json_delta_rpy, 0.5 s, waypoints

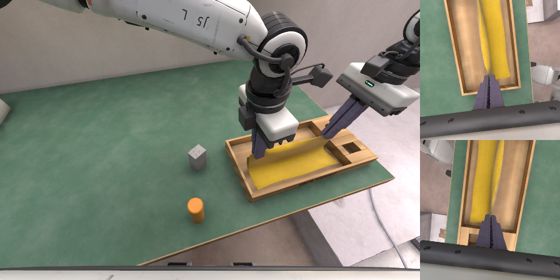R 449 -325 88, -5 15 -99, 96 29 0, 3. L 385 -120 89, 4 -15 -99, -95 -30 1, 3. Base. Head 0 52. Camera 145 0 440, 62 0 -78, 0 -100 0

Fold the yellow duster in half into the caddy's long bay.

{"right": {"position": {"x": 46.2, "y": 13.9, "z": -47.4}, "rotation": {"roll": 0.0, "pitch": -0.4, "yaw": -0.1}, "grip": 0.05}, "left": {"position": {"x": 45.9, "y": 14.5, "z": -47.2}, "rotation": {"roll": 0.0, "pitch": -0.2, "yaw": 0.0}, "grip": 0.05}}
